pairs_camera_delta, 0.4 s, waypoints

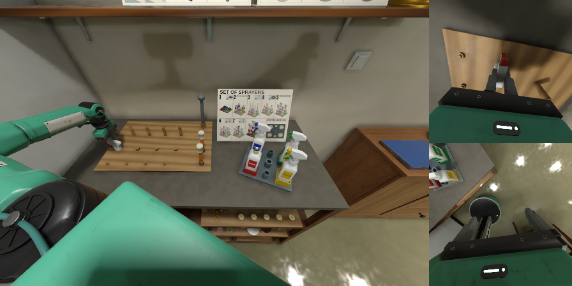R 514 72 202, 0 70 72, 87 35 -34, 110. L -550 -1 789, 0 70 71, 1 -71 70, 16. Base. Head 29 46. Camera 1489, 0 -70 -72

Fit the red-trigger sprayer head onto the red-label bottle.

R: position x=+0 y=+0 z=+0 rotation rx=+0.0 ry=-0.1 rz=+0.1 | L: position x=+55 y=-19 z=-35 rotation rx=-0.1 ry=+8.9 rz=+9.2 grip=-16 | base forward=+0 left=+0 turn_left=+0.0
